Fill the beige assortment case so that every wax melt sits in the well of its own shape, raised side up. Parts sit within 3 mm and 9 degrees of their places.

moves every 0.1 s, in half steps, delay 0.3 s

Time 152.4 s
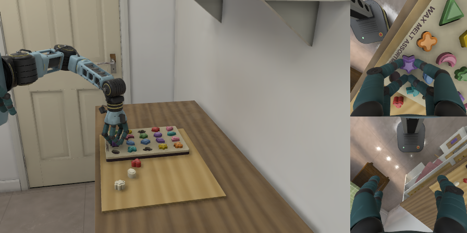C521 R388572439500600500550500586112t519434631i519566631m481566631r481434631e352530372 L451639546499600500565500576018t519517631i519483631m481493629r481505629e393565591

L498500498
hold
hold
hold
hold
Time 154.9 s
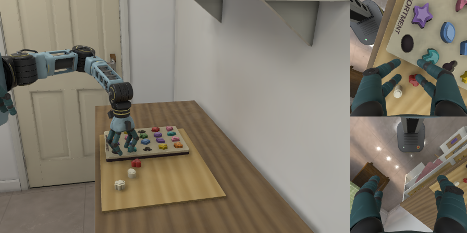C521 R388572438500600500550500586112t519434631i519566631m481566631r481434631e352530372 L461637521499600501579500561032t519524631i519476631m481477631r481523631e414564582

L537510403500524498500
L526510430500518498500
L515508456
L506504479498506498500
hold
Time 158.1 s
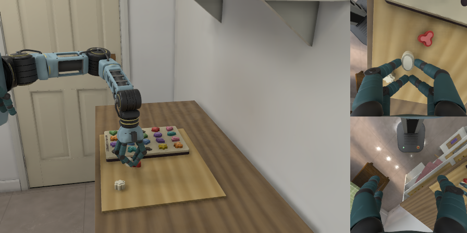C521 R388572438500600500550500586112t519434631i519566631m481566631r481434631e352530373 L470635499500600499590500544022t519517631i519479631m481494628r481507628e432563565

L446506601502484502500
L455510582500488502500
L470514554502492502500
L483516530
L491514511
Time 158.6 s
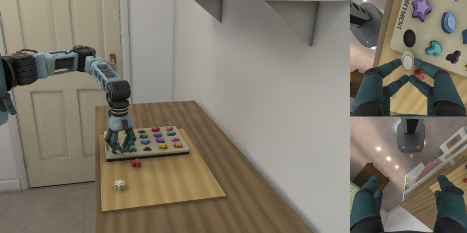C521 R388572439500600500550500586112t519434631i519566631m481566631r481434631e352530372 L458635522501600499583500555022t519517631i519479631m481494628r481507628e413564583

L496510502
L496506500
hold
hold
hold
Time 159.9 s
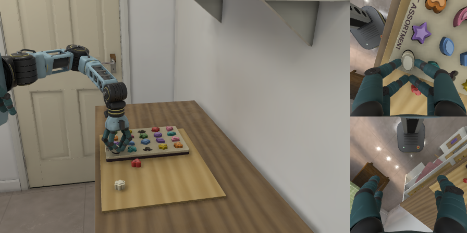C521 R388572439500600500550500586112t519434631i519566631m481566631r481434631e352530372 L455639530500600500581500558022t519517631i519479631m481494628r481507628e407564586

hold
L498504498
hold
hold
L496498498
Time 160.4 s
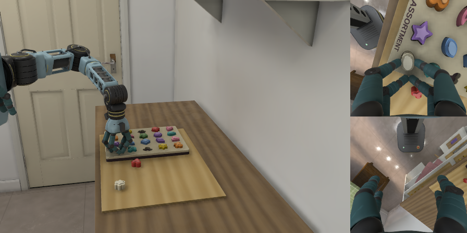C521 R388572439500600500550500586112t519434631i519566631m481566631r481434631e352530372 L455641530500600500581500558022t519517631i519479631m481494628r481507628e408564586

hold
Lt500495498i500508497m500501499r500499499
L498500500t500501500i500501500m500501500r500501500
Lt500502500i500498500m500498500r500502500
Lt500504500i500496500m500495500r500504500
L498494498t500505500i500494500m500489502r500509502
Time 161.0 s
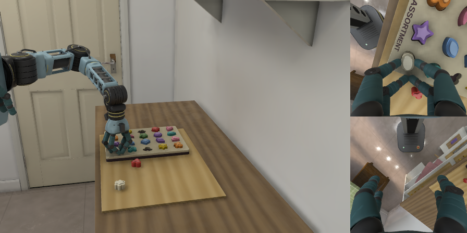C521 R388572439500600500550500586112t519434631i519566631m481566631r481434631e352530372 L455641530500600500581500558023t519517631i519479631m481494628r481508628e408564586

L496486498t500505500i500494500m500487503r500511503
L501476494t500502500i500497500m500489503r500510503
L510472487500504500500i500502500m500492502r500508502
L532478468500510500500i500504500
L558490443500520500500m500497500
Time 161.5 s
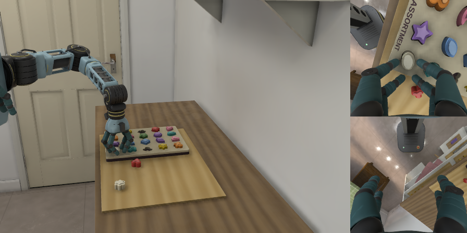C521 R388572439500600500550500586112t519434631i519566631m481566631r481434631e352530372 L455640530500600500581500558034t519524631i519473631m481484630r481516630e408564586

L575502423500528500500t500503500i500499500m500495500r500505500
L583508416500530498500e598496424
L572510427500526498500t500502500e580496430
L548508448498518498500e554494447
L525506471
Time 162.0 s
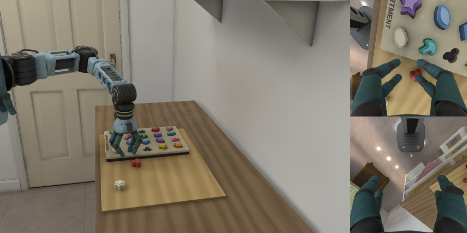C521 R388572439500600500550500586112t519434631i519566631m481566631r481434631e352530372 L465638520499600500588501548033t519525631i519476631m481476631r481524631e418564580

L509502489500504496500
L502500496
hold
hold
hold
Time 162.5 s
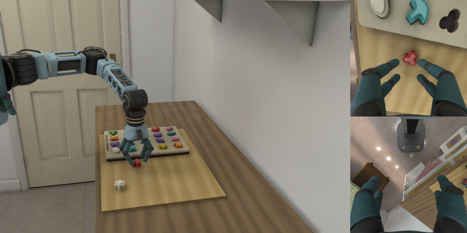C521 R388572439500600500550500586112t519434631i519566631m481566631r481434631e352530373 L474640511500600500592500539036t519526631i519474631m481474631r481526631e429563569

L496510500
L496522500
L496528500
L498526500t500494500i500507500m500506500r500494500
L498516500t500498500i500503500m500502500r500498500
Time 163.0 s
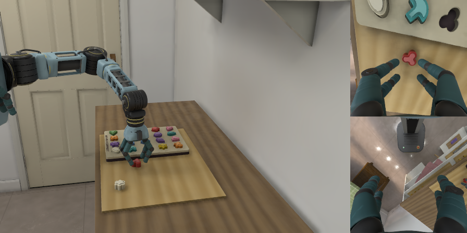C521 R388572438500600500550500586112t519434631i519566631m481566631r481434631e352530372 L474641511500600500592500539036t519526631i519474631m481474631r481526631e429563569

Lt500495499i500508498m500508499r500493499
Lt500499500i500501500m500505500r500495500
hold
Lm500504500r500496500
Lm500504500r500496500
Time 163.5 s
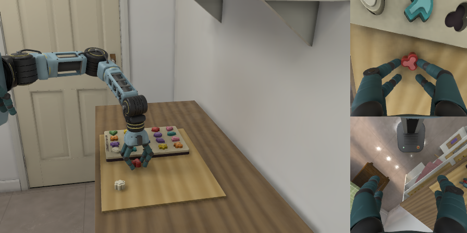C521 R388572439500600500550500586112t519434631i519566631m481566631r481434631e352530372 L474645511500600500592500539029t519523631i519478631m481478631r481522631e429564568

L498498498t500496499i500506498m500504499r500496499
Lt500493498i500511497m500508497r500492497
Li500512496
Lt500492498i500512497m500507498r500493498
L496490500t500491497i500514496m500506498r500494498
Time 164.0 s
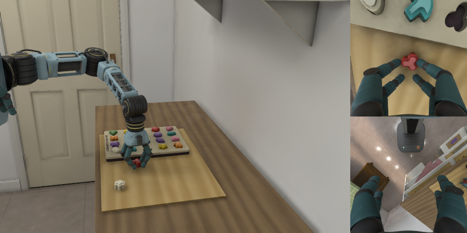C521 R388572439500600500550500586112t519434631i519566631m481566631r481434631e352530373 L474645511500600500592499539028t519522631i519478631m481484631r481516630e429564568

L496476500t500490497m500505498
L498460504i500515495
L504446514500498500500r500498499
L515448541500492500500
L530462579500484502500
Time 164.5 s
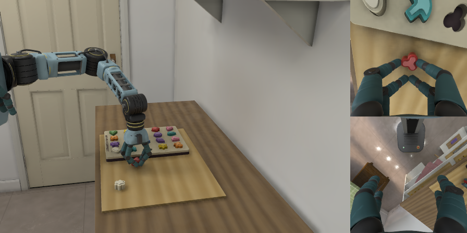C521 R388572439500600500550500586112t519434631i519566631m481566631r481434631e352530372 L474643511500600500592500538026t519521631i519479631m481493627r481508628e429564569

L541480606500478502500
L544498614500476500500
L535508594500480500500
L521514560
L510514529502494498500
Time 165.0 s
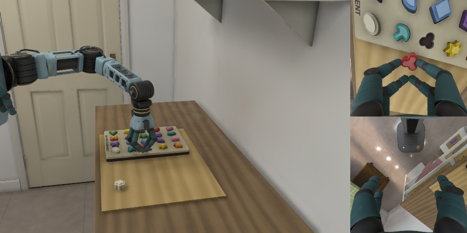C521 R388572439500600500550500586112t519434631i519566631m481566631r481434631e352530372 L480635525500600500588501547026t519521631i519479631m481493627r481507627e424563574

L503512510502496498500
hold
L498502500
hold
hold
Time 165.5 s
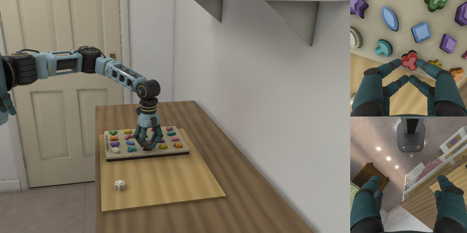C521 R388572438500600500550500586112t519434631i519566631m481566631r481434631e351530372 L484638535500600500584500554026t519521631i519479631m481493627r481507627e422564576

L496498498
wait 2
L496500500500502500500
L496504500500504500500
L496508500
L496510498
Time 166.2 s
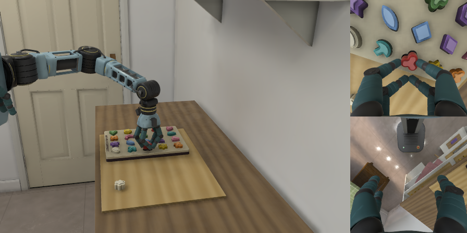C521 R388572439500600500550500586112t519434631i519566631m481566631r481434631e352530372 L484638535500600500584500554026t519521631i519479631m481493627r481507627e422564576

L498510498
L498510498
hold
L496502500
hold
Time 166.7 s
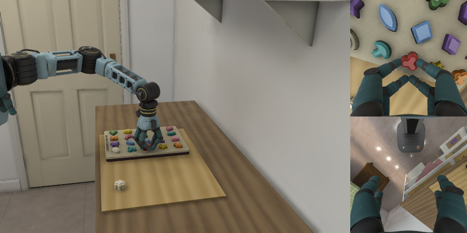C521 R388572439500600500550500586112t519434631i519566631m481566631r481434631e352530372 L484640535500600500585500553026t519521631i519479631m481493627r481507627e422564576

hold
hold
L498500498t500493499i500512497m500501500
Lt500498500i500504499r500499500
Lt500501500i500499500m500499500r500501500
Lt500503499i500497500m500497500r500503500
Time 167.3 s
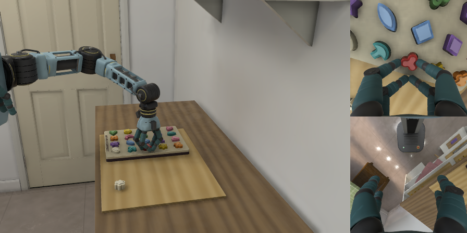C521 R388572439500600500550500586112t519434631i519566631m481566631r481434631e352530372 L484641535500600500585500553026t519521631i519479631m481493627r481507627e422564576

L498490500t500505499i500495500m500495500r500505500
L496480498t500504500
L493472491498502498500t500501500i500498500m500492501r500508501
L489472477498506498500i500501500m500489503r500510503
L480480452496510497500m500489503r500511503
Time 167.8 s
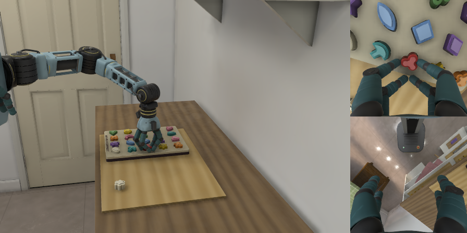C521 R388572439500600500550500586112t519434631i519566631m481566631r481434631e352530372 L484641535500600500585500553032t519524631i519476631m481491627r481510627e422564576

L473488429492516497500i500501500m500490503r500509503
L465494406489522495500r500506501
L459496392487526493500t500500501r500504501
L456496384485526494500m500498500e524496479
L456496382483528494500e527496475
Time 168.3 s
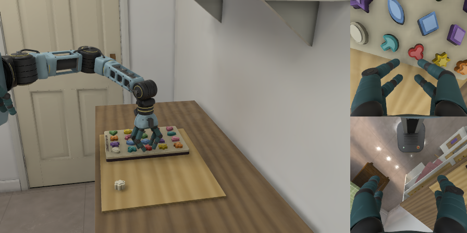C521 R388572439500600500550500586112t519434631i519566631m481566631r481434631e352530372 L481637529502600497588500548035t519525631i519475631m481479630r481521630e422564576

L456496382483528496500m500499500e534494468
L456496382483528496500e536496462
L456498382483528496500
L458502384483526496500
L459506394484524498500
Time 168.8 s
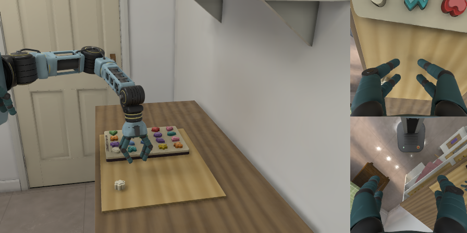C521 R388572439500600500550500586112t519434631i519566631m481566631r481434631e352529372 L473636504504599487595500530035t519525632i519475631m481475631r481525631e427563572

L465508408486522500500
L474510435490516499500
L485508459494510499500
L492506481
hold
